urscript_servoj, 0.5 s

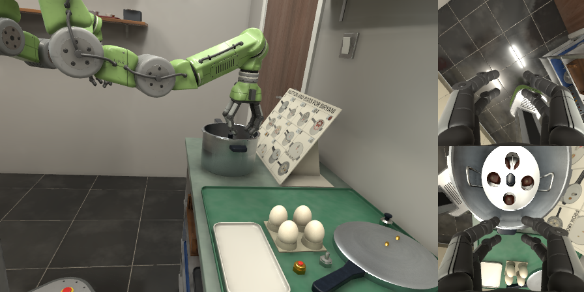R joints 16 9 54 51 117 152 128, 551 -332 166, 1 1 -100, 88 -47 0, 36, tips 18 -26 146, 18 26 146, -18 26 146, -18 -26 146. L joints 33 -18 80 57 131 137 -154, 464 437 193, 19 7 -98, 33 -94 0, 40, tips 18 28 147, 18 -28 146, -18 -28 146, -18 28 146. Torso joints 785. Base. Camera -147 -869 409, 70 63 -33, 69 -72 10
servoj([0.2878, 0.1603, 0.9503, 0.8935, 2.0468, 2.6533, 2.2362]) # right
rq_move(182) # right
set_thumb([0.018, -0.026, 0.146]) # right
set_index([0.018, 0.026, 0.146]) # right
set_middle([-0.018, 0.026, 0.146]) # right
set_ring([-0.018, -0.026, 0.146]) # right
servoj([0.5843, -0.3072, 1.3914, 0.9897, 2.2944, 2.3826, -2.6927]) # left
rq_move(175) # left
set_thumb([0.018, 0.028, 0.147]) # left
set_index([0.018, -0.028, 0.146]) # left
set_middle([-0.018, -0.028, 0.146]) # left
set_ring([-0.018, 0.028, 0.146]) # left
set_torso([0.785])
set_base([0.000, 0.000, 0.0000])

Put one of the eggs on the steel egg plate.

servoj([0.6101, 0.1081, 0.9183, 0.9310, 2.1466, 2.5573, 2.0909]) # right
rq_move(180) # right
set_middle([-0.018, 0.027, 0.146]) # right
set_ring([-0.018, -0.027, 0.146]) # right
servoj([0.5830, -0.3062, 1.3852, 0.9919, 2.2974, 2.3767, -2.6879]) # left
rq_move(174) # left
set_index([0.018, -0.028, 0.147]) # left
set_middle([-0.018, -0.028, 0.147]) # left
set_ring([-0.018, 0.028, 0.147]) # left
set_torso([0.787])
set_base([0.000, 0.000, 0.0001])
